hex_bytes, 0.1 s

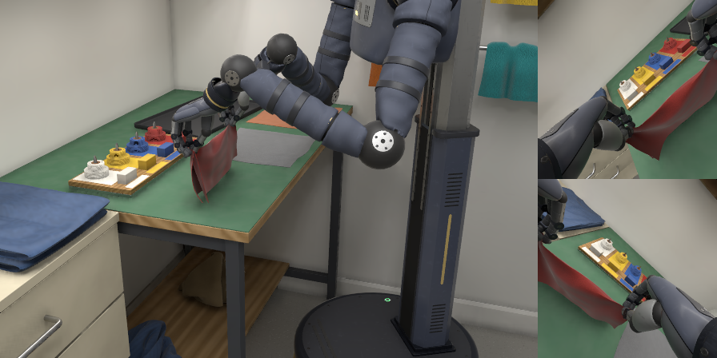R -91 461 1494, -9 100 3, -97 -9 22, 0, tips 14 46 121, 16 59 124, 4 59 124, -12 55 122, -27 57 109. L -162 462 1297, -9 100 3, 89 9 -45, 0, tips 16 -49 121, 23 -58 126, 3 -54 124, -12 -50 122, -27 -53 109. Base. Camera 596, 0 38 93, 100 0 0

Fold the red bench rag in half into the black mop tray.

7D28357AC7CA7E67FFFFF8008008008008008008008008008008008008008008008277B77AD8347F9801FFF800800800800800800800800800800800800800800800800800800
